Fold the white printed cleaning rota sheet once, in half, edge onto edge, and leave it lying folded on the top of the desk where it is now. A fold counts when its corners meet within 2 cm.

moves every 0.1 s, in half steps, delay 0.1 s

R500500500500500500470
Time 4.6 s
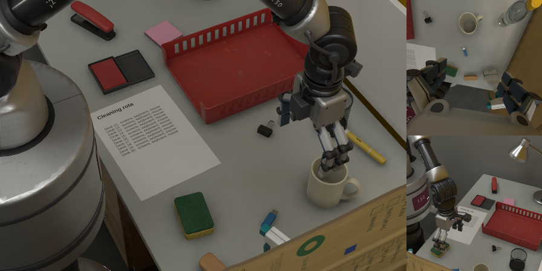C550 R547734445500600500546500411120e482621446

R494502506
R485506512
R467514527
R449520541
R432528557
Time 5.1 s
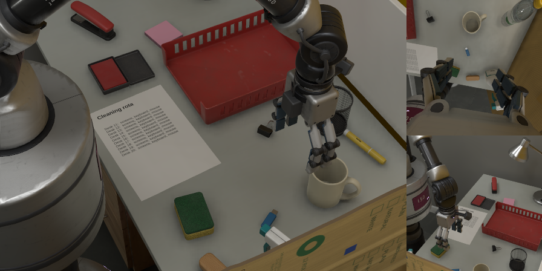C550 R541737450500600500546500411090e480618449

R426532563500498500500
R421536564
R421534564
R421536564
R421538567
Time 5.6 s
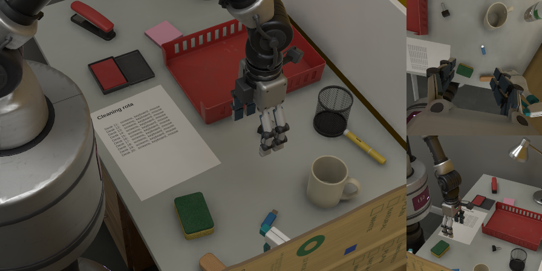C550 R523745465500600499547499412090e475615456

R422538565502498501500
R423538563
R423542563
R423544563
R425544562500498500500
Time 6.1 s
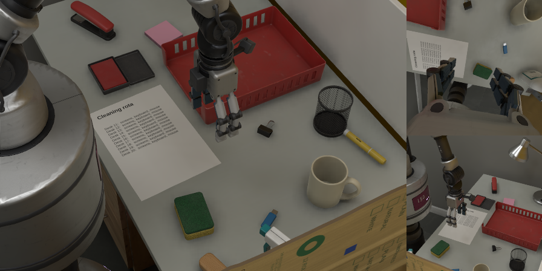C550 R503755482500600500547500412090e473616469

R425546562
R427550561502498501500
R428554559
R429558558502498501500
R431562559
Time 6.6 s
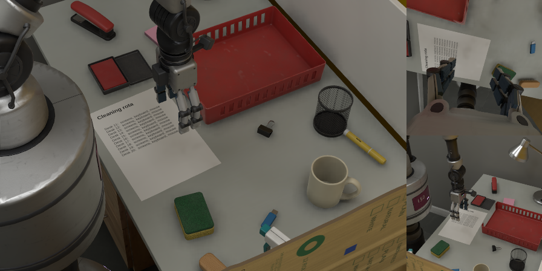C550 R485768498500600500549500413090e471622486

R438562551500498500500
R450558542500498500500
R461562537500498500500
R467570534
R476566523
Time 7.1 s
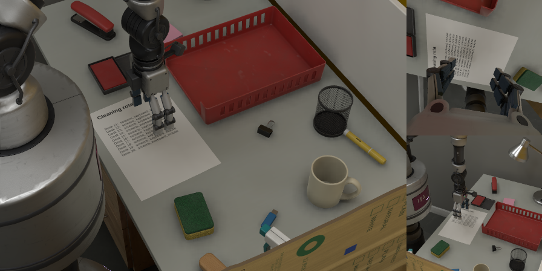C550 R470787510500600500550499413090e467640508

R489548510
R499526502
hold
hold
hold
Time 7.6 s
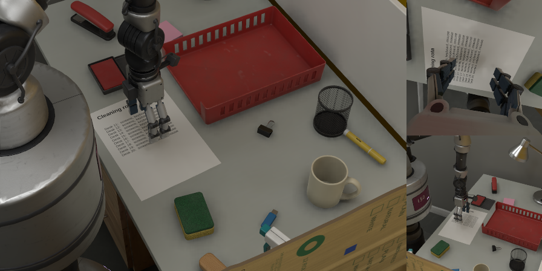C550 R468793511500600500550500413090e468647511

hold
R501524506500498500500
R504546509
R504560509
R504558505
R502548501
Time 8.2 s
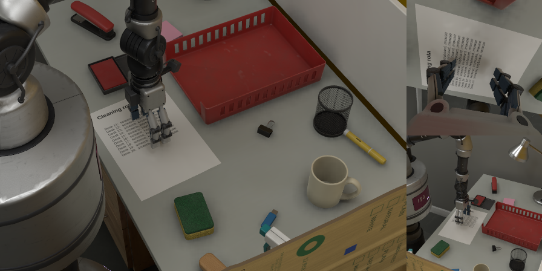C550 R469801513500600500551500414090e469655513

R500532500
R502518501
R500510500500500500490
R500504500
R500502500500500500490
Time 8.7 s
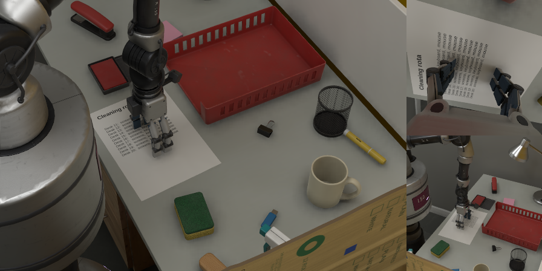C550 R469808513500600500551500414089e471662514

R500500500500500500490
R498502499500500500490
R498502499500500500490
R498502499500500500490
R500504500500500500490
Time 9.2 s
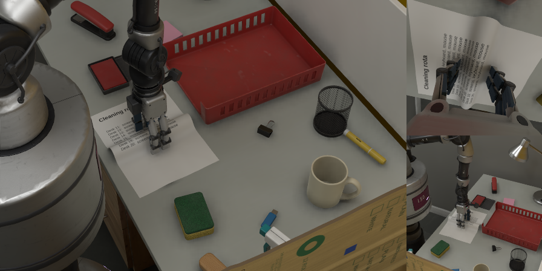C550 R469807513500600500551500414070e470661514

R500504500500500500490
R500506500500500500490
hold
hold
R498506499500500500490
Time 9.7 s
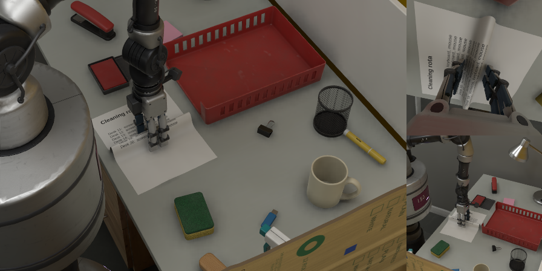C550 R469807513500600500551500414052e470660514

R498500499
R499490497500500500490
R501484498500500500490
R500482500500500500490
R500484500500500500490
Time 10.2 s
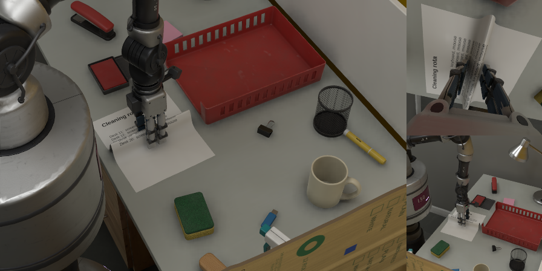C550 R469804513500600500551500414032e470658513

R500486500500500500490
R500490500500500500490
R500492500500500500490
R500496500500500500492
R500496500500500500494
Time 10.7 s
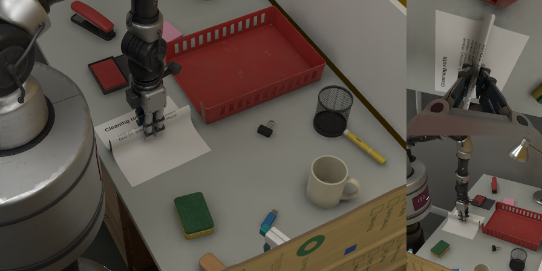C550 R469801513500600500551500414009e470655513

R500484500
R502466501500500500495
R500446500
R500432500
R500424500
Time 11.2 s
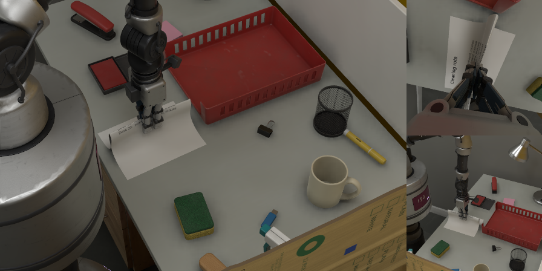C550 R469795513500600500551500414002e468649511

R500424500
R500438500
R500454500
R500476500
hold
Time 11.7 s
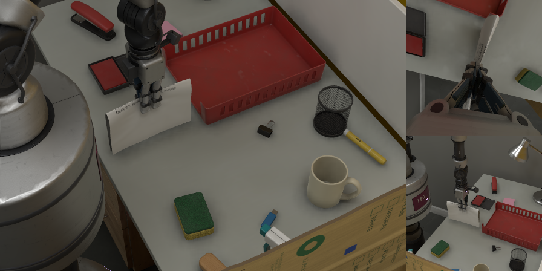C550 R469777513500600500551500414002e463631505

hold
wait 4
R499500502
hold
R497500501498500499500
R496502502495500497500
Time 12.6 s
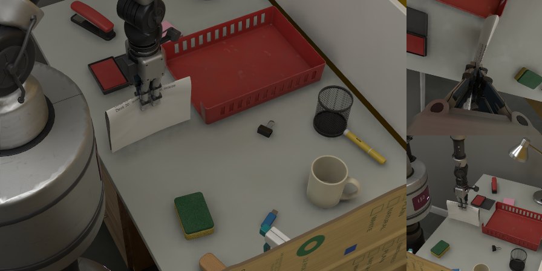C550 R469777513500600500551500414002e463631505

R495502504490500494500
R496506507480500487500
R495510511472500480500
R497518517468500476500
R495524516467500477500
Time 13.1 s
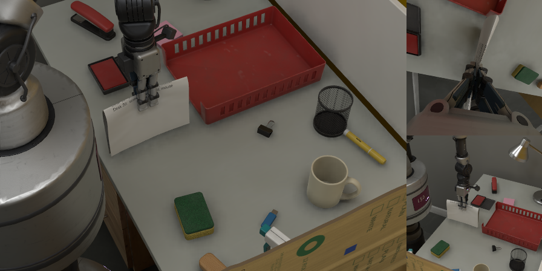C550 R468778514506599488551487415002e457634511

R493530515468500480500
R492534514469500481500
R492540514469500481500
R492544514469500481500
R492546514470500479500
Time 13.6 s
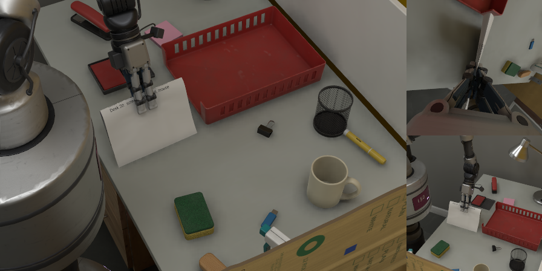C550 R466786518523589460546454424002e445649525

R492548514470500479500
R492550514469498481500
R492548514469498481500
R493542512473500483500
R494534510478500486500
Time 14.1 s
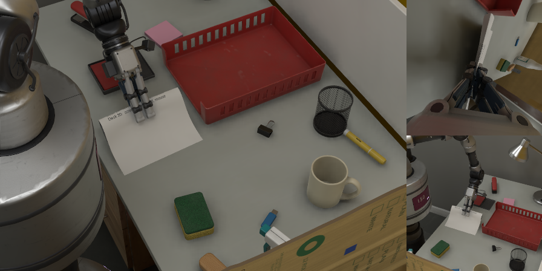C550 R464799522538567436535426442002e433682534

R496522507485500491500
R498514503490498494516
hold
R500502500498500499500
R500500500
